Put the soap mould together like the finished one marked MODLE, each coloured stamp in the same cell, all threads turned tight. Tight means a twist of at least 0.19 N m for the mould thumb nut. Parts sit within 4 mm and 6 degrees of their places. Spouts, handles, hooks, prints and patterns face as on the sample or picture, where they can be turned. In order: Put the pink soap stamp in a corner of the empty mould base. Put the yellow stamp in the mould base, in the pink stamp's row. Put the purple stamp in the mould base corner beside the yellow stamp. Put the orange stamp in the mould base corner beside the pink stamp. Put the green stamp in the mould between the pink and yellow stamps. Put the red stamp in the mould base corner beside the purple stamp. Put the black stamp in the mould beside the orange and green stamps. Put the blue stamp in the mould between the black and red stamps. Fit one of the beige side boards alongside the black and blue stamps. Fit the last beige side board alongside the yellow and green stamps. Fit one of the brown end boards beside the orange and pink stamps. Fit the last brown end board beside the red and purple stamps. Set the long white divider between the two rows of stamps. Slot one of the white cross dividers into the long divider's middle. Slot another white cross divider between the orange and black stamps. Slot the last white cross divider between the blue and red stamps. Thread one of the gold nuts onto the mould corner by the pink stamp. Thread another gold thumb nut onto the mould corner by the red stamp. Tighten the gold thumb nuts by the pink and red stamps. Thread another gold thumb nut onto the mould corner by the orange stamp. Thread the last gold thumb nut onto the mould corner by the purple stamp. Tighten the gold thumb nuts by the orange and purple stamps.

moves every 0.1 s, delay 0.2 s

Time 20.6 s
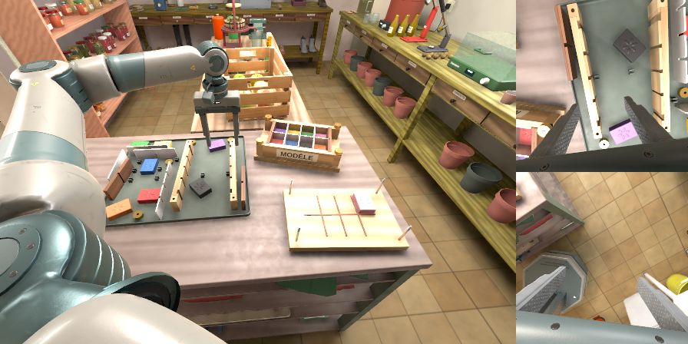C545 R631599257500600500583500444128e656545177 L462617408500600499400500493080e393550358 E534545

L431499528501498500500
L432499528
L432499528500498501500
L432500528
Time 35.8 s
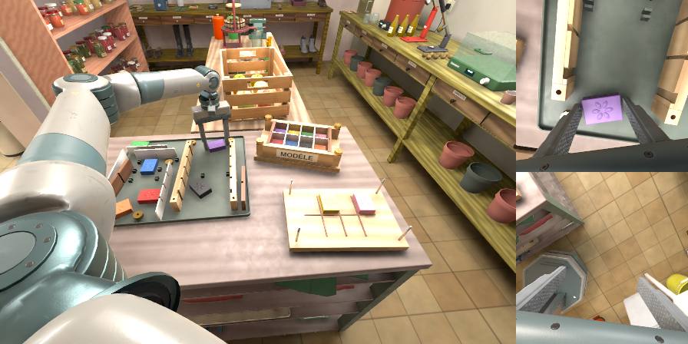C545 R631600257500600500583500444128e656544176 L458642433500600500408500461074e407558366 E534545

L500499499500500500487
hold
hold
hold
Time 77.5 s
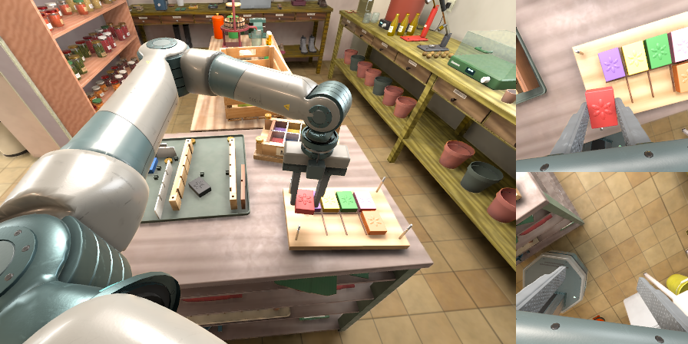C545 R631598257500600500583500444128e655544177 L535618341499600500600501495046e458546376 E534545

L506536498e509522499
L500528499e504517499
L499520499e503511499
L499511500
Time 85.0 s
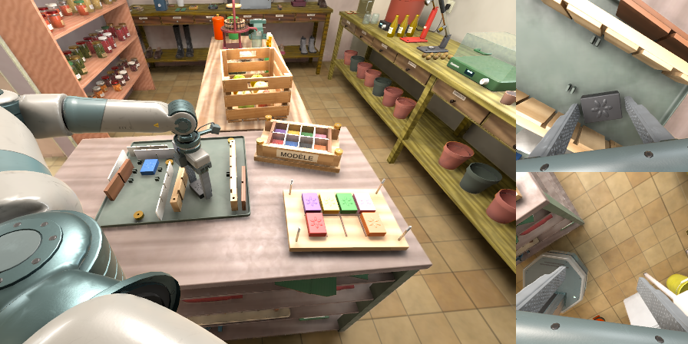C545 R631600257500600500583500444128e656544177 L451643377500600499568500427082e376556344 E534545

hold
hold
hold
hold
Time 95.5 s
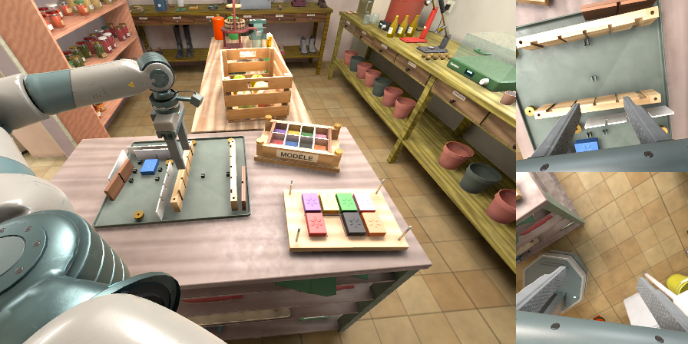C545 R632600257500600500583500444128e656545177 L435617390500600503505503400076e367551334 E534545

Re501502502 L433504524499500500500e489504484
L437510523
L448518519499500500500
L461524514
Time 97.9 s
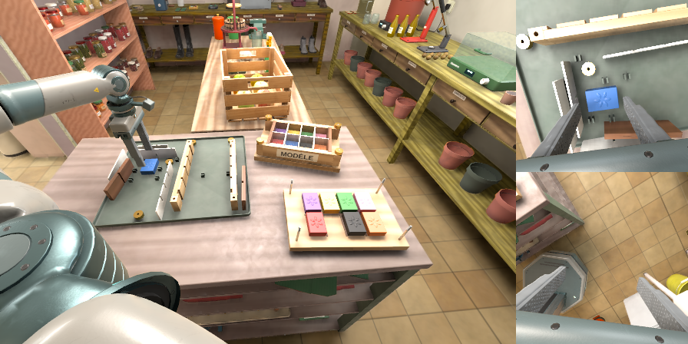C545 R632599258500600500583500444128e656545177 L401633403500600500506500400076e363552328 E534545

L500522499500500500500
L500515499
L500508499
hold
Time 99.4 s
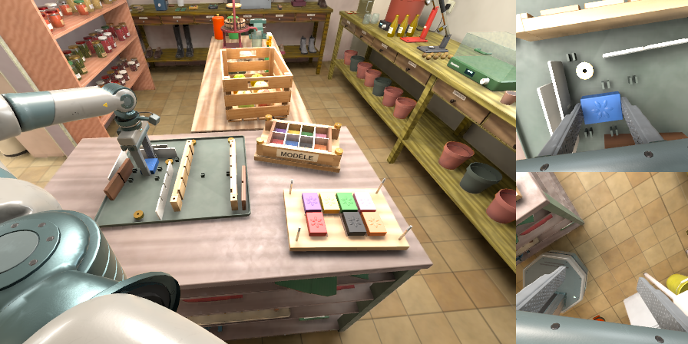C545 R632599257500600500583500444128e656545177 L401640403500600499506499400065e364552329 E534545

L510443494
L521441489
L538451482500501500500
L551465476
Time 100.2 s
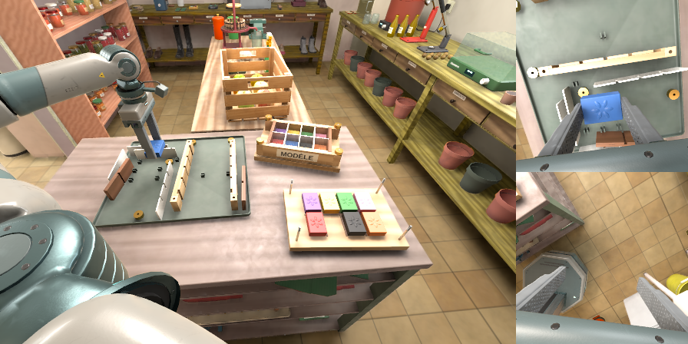C545 R632599258500600500583500444128e656545177 L421616394499600500506500400065e365551331 E534545

L567499470500501499500e524499529
Re499497500 L567499470e527497532
Re499497500 L567499470e532495535
L567499469
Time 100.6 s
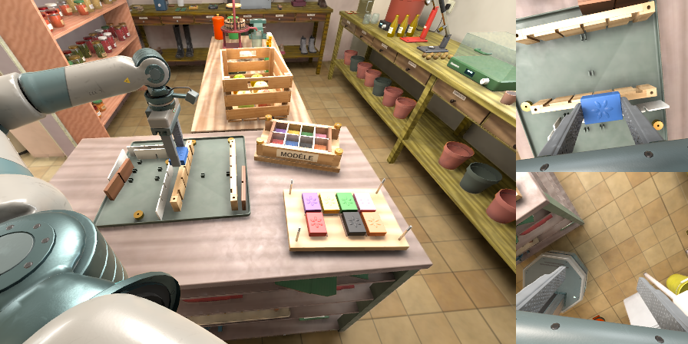C545 R632600257500600500583500444128e656545177 L446617383500600500505500400065e372552339 E534545

L566498469499501500500
L566498469
L566499470
L567499470500501499500
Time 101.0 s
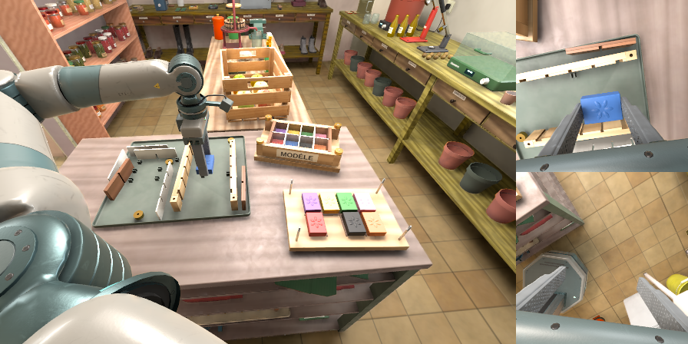C545 R632599257500600500583500444128e656544177 L466616375499600500504500400065e384549352 E534545

L567499469
L567499469e564495535
L566499469e567493532
L566498470
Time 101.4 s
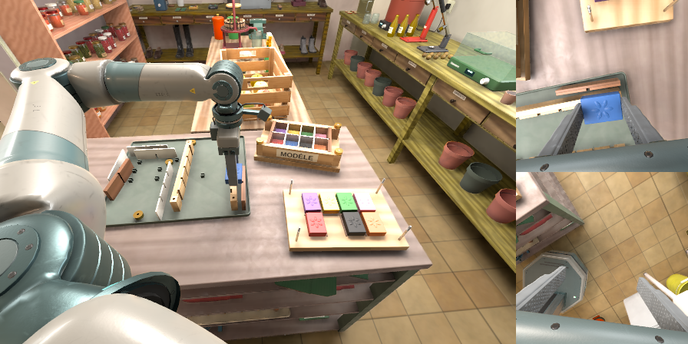C545 R631599257500600500583500444128e656544177 L488616365499600500503500400065e403549364 E534545

L566499470500501500500
L566499470
L566499470
L566499469500501499500
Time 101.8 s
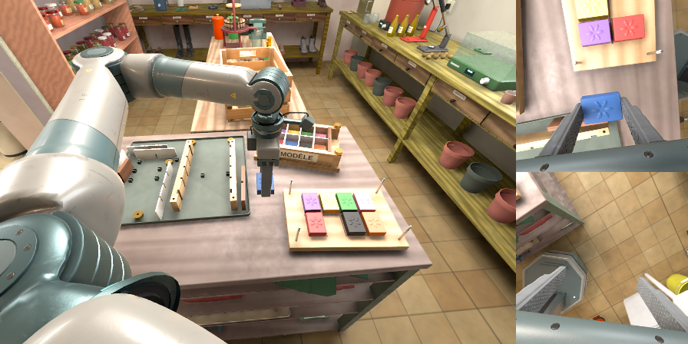C545 R631599257500600500583500444128e656544177 L510615356499600500503500400065e427547373 E534545

L566499470e578497506
L566500470
L565504471
L562511471
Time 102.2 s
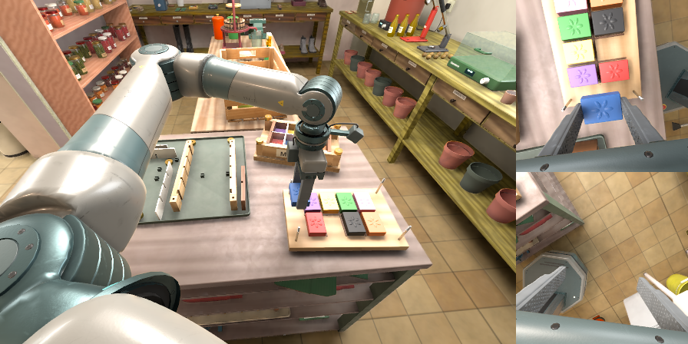C545 R631600257500600500583500444128e655544177 L532616346499600500502500400065e453546376 E534545

L551523476500501499500
L538534482
L521540490
L509538495
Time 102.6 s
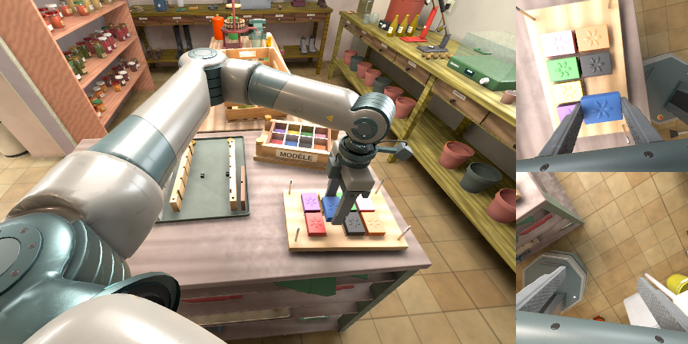C545 R631600257500600500583500444128e655544177 L550622338499600500501500400065e474551374 E534545

L501530498
L499522500
hold
L499505500
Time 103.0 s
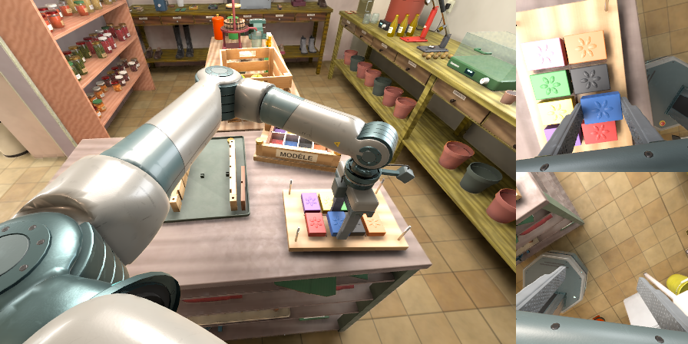C545 R631600257500600500583500444128e655544177 L553634337500600500501500400065e477558373 E534545

hold
hold
hold
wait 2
L498499500
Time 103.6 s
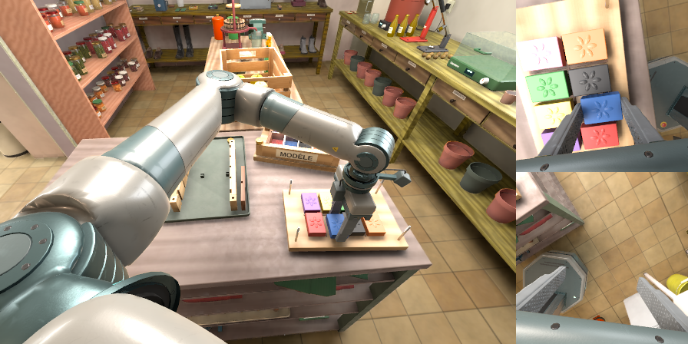C545 R631600257500600500583500444128e655544177 L553635337500600500501500400065e477559373 E534545

L497499500
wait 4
L498501499
L497503499
L497504499
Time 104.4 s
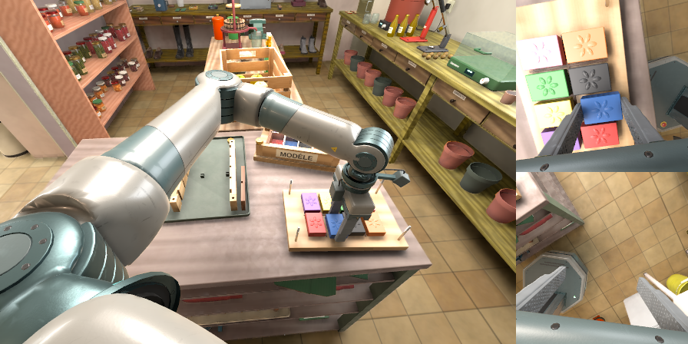C545 R631600257500600500583500444128e655544177 L552635337500600500501500400065e476559374 E534545

L498504499
L498503499
L499503499500500500510
L499502500500500500504
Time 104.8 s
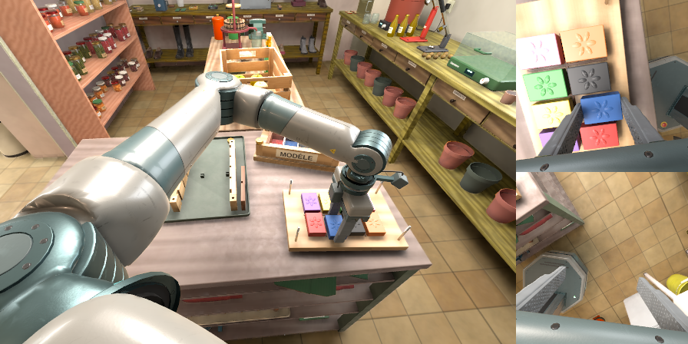C545 R631600257500600500583500444128e655544177 L552637336500600500501500400065e476560374 E534545

hold
hold
hold
hold
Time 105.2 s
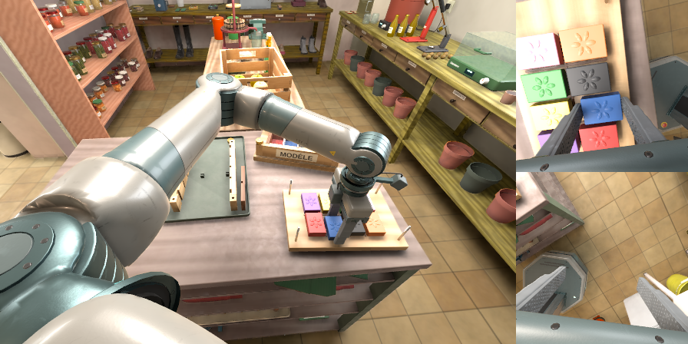C545 R631600257500600500583500444128e655544177 L552638337500600500501500400069e476560373 E534545

L498498499502500500500e502496500
L498496500505500500500e507491499
L499493499508500500500e511490498
L499491499509500500500e512488498
L499491499509500500500e513490497
L499493501508500500500
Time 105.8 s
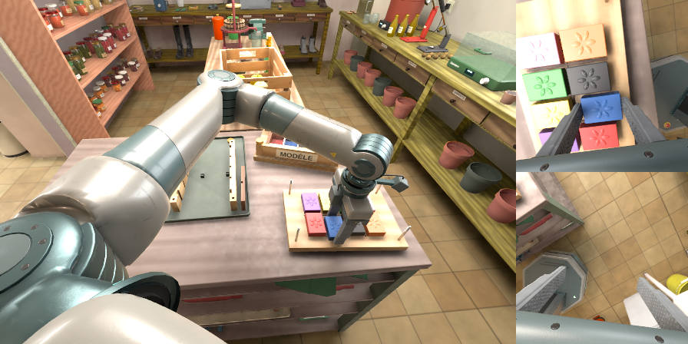C545 R631600257500600500583500444128e655544177 L552636337500600506501506400069e479557373 E534545

L499494504506500500500
L498497508
L498499510
L498499510
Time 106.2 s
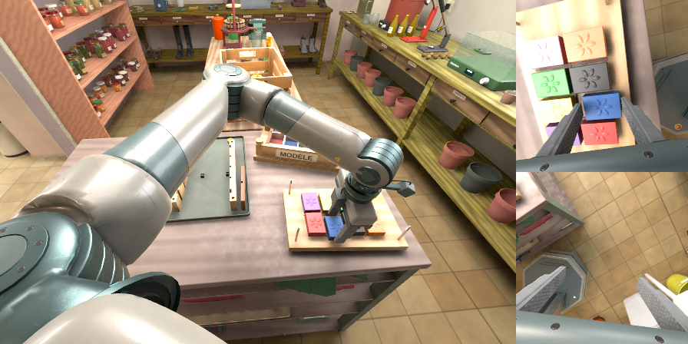C545 R631600257500600500583500444128e655544177 L552634337499599514501514401069e481555373 E534545

hold
L499499503
hold
hold
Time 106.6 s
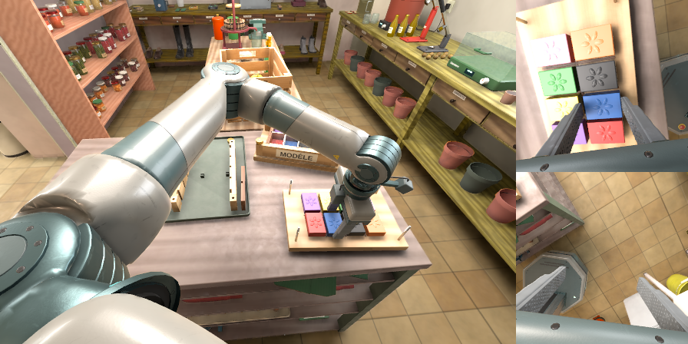C545 R631600257500600500583500444128e655544177 L552634340499599514501514401069e480555373 E534545

hold
L499493499
L498485500
L494471502500502500500
L487461505500505500500
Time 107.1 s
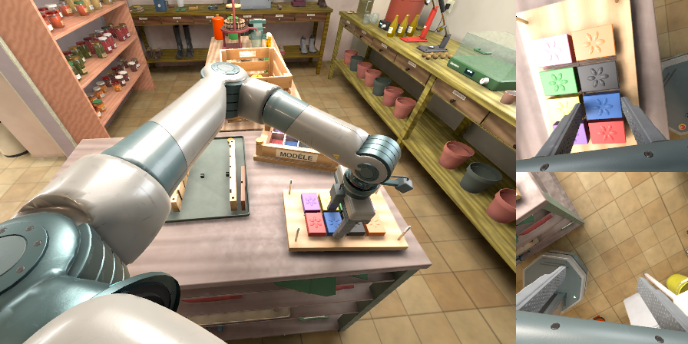C545 R631600257500600500583500444128e655544177 L552634340499599514501514401069e480554373 E534545

L477460509500509500500
L467467513499513500500
L456477519498516500500
L448485523498519500466
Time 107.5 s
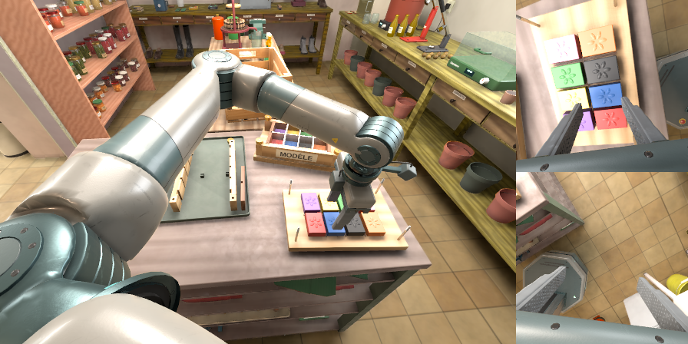C545 R631600257500600500583500444128e655544177 L546621343501599514493515401069e472547375 E534545

L442492526498520500500e425497504
L439496526498521501500e422497500
L438498526498521501500
L439499526498522502500
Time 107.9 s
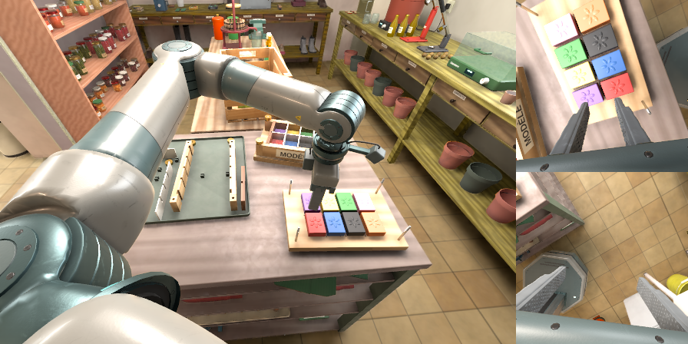C545 R631600257500600500583500444128e655544176 L529617350504599512471512405035e448545376 E534545

L440499526498522502500
L440499526498522502500
L440499526498522501500
L439500526498522501500
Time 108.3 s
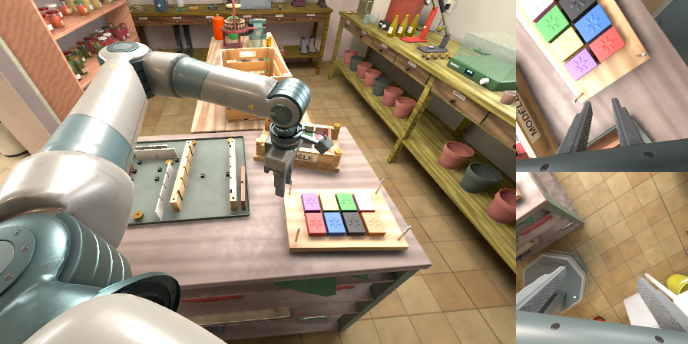C545 R631600257500600500583500444128e655544176 L512617358505600509451510413035e423546372 E534545

L439500526498522502500
L439500526499522502500e444502471
L440499526499522502500
L440499526499522502500
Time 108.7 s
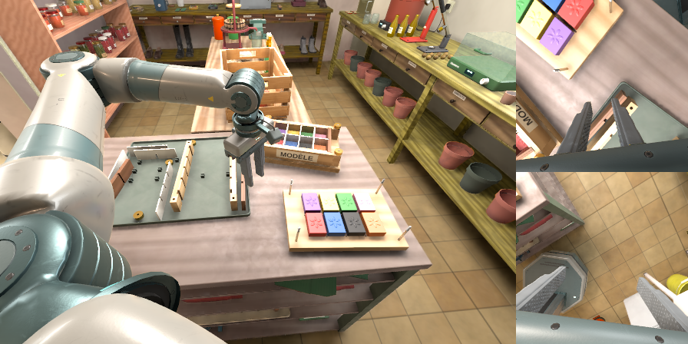C545 R631600257500600500583500444128e656544177 L492617367506600505431507428035e401548363 E534545

L440499526499522502500
L439500525499522503500
L439500525499522503500
L440499526500522503500
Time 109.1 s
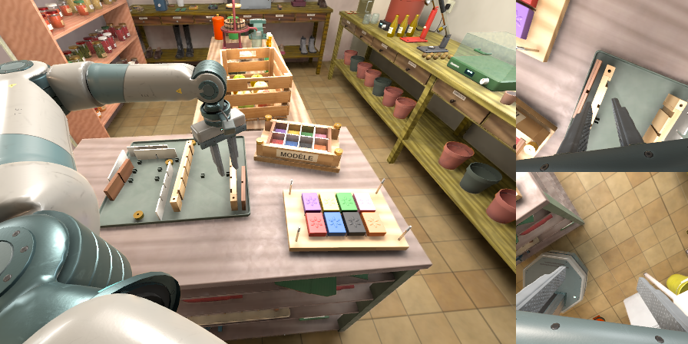C545 R631600257500600500583500444128e656544177 L472617376505600502415505448035e385549353 E534545

L439500527500522502500
L439502527500522502500
L444507524500520502500
L451513521500518503500
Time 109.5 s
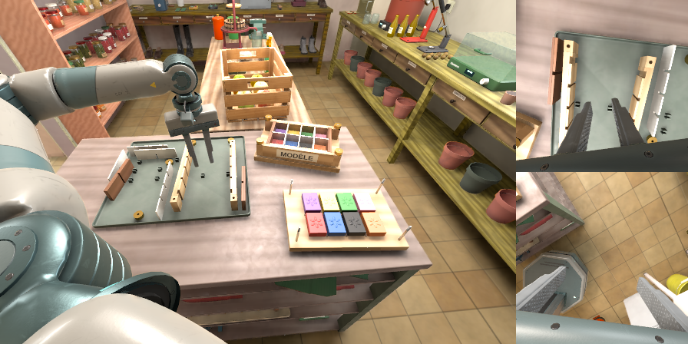C545 R631600257500600500583500444128e656544177 L453617385503600500405503470035e375551343 E534545

L463519516501515503500
L473523511501511502500
L485522506
L492517502
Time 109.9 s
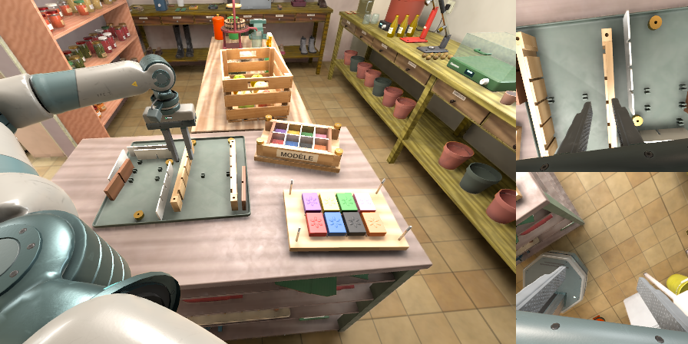C545 R632600257500600500583500444128e656544177 L436623392500600500400500491035e370552338 E534545

L497510500500501500500
hold
hold
hold
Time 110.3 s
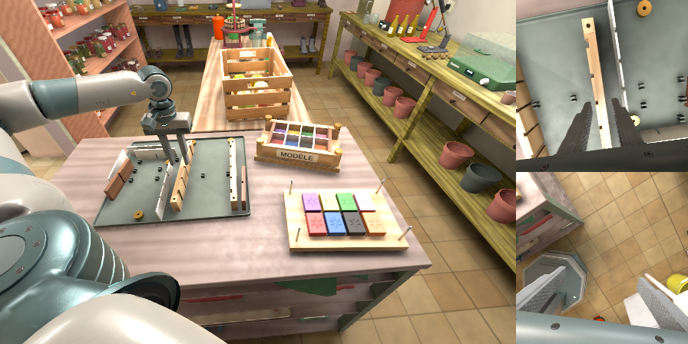C545 R632600257500600500583500444128e656544177 L434628393500600500400500494035e370552338 E534545

L500499499
hold
L501499499
L502499498
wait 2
L500499499
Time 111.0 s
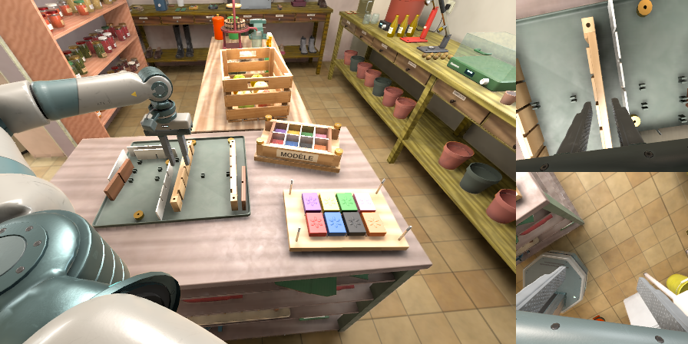C545 R632600257500600500583500444128e656544177 L435628393500600500400500494035e370552338 E534545

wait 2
L501505499
L501511498
L501519498
L500523498
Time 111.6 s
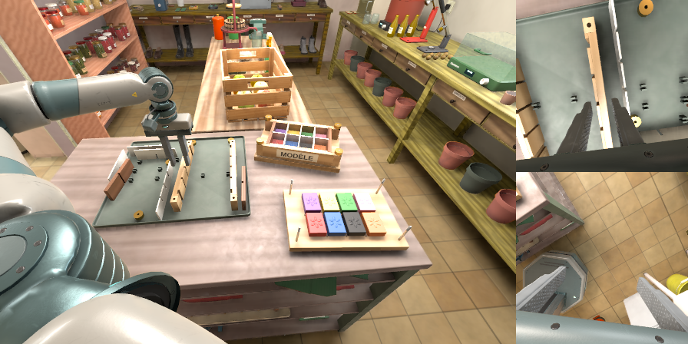C545 R632600257500600500583500444128e656544177 L435629393500600500400500494035e370553338 E534545

L500521499
L500517499
hold
hold
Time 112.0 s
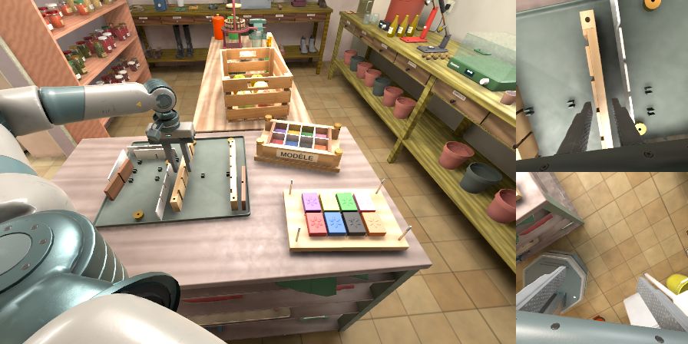C545 R632600257500600500583500444128e656544177 L435637392500600499400500494035e371553339 E534545

L500500499
L500499499500500500465
hold
hold
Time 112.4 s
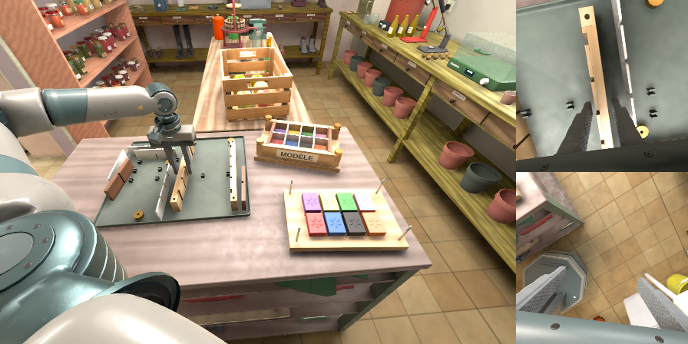C545 R632600257500600500583500444128e656544177 L435638392500600500400500494021e371554339 E534545

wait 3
L499493499
L499484499
L500468499
L502454498
